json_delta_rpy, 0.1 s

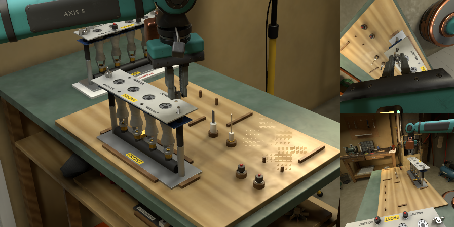R 672 -165 1085, 0 0 -100, -99 15 0, 17. Camera 218 -1101 1608, 37 79 -48, 89 -44 -5

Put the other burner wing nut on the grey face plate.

{"arm": {"position": {"x": 0.0, "y": -1.7, "z": -2.3}, "grip": 0.00}}
